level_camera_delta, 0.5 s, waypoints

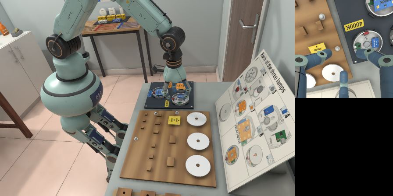R 50 522 671, -1 100 1, 84 0 54, 53, tips 0 -34 147, 30 17 147, -30 17 147. Base. Camera 617, -9 61 79, 99 14 0

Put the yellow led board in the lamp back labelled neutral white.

R479537420499499500499t500500500i500500500m500501500 B500500500
